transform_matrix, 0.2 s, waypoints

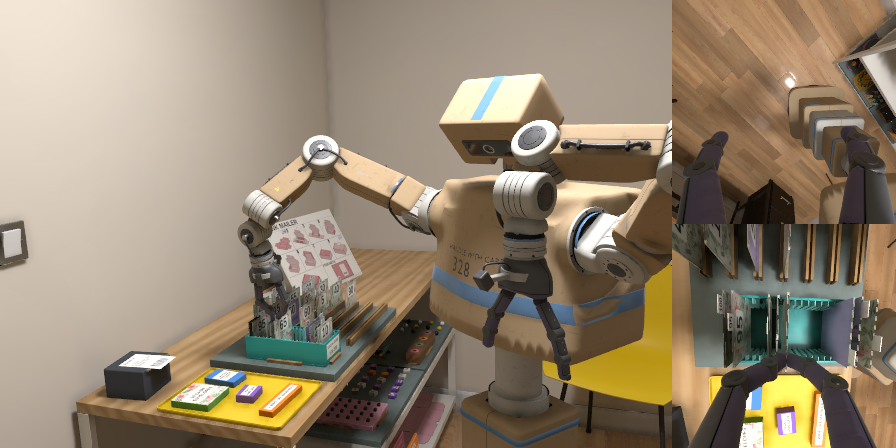R 333 -531 144, -20 -7 -98, -62 78 7, 0, tips 0 -3 145, 0 8 145. L 287 291 295, 0 0 -100, 0 -100 0, 126, tips 0 75 146, 0 -74 147. Base. Camera 941 928 659, -47 -86 -18, -87 49 -5
right matrix: -0.762 -0.618 -0.196 0.333 -0.618 0.783 -0.069 -0.531 0.196 0.069 -0.978 0.144; gripper: 0.000; thumb: 0.000 -0.003 0.145; index: 0.000 0.008 0.145
left matrix: 1.000 0.001 -0.002 0.287 0.001 -1.000 -0.001 0.291 -0.002 0.001 -1.000 0.295; gripper: 0.126; thumb: 0.000 0.075 0.146; index: 0.000 -0.074 0.147
base: 0.000 0.000 0.000

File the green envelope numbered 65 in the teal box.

right matrix: -0.763 -0.618 -0.190 0.333 -0.618 0.783 -0.068 -0.531 0.191 0.065 -0.979 0.135; thumb: 0.000 0.020 0.131; index: 0.000 -0.027 0.123
left matrix: 1.000 0.001 -0.001 0.287 0.001 -1.000 -0.002 0.291 -0.001 0.002 -1.000 0.295
